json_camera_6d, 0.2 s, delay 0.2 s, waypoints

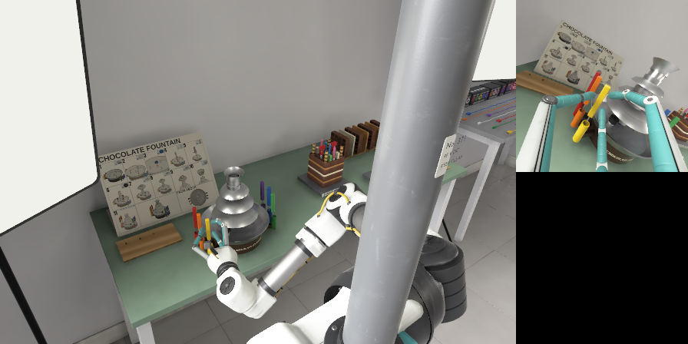R -152 181 1160, -34 -41 85, 94 -16 30, 32, tips 0 -22 199, 19 11 199, -19 11 199. Base. Camera 907, 1 -85 -52
{"arm": {"position": [-0.152, 0.181, 1.160], "rotation": [-0.015, -0.898, -0.440, 0.941, -0.161, 0.297], "gripper": 0.032, "thumb": [0.000, -0.022, 0.199], "index": [0.019, 0.011, 0.199], "middle": [-0.019, 0.011, 0.199]}, "base": [0.000, 0.000, 0.000]}

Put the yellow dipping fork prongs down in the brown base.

{"arm": {"position": [-0.135, 0.196, 1.116], "rotation": [-0.019, -0.904, -0.427, 0.941, -0.160, 0.298], "gripper": 0.050, "thumb": [0.000, -0.034, 0.199], "index": [0.029, 0.017, 0.199], "middle": [-0.029, 0.017, 0.199]}, "base": [0.000, 0.000, -0.001]}
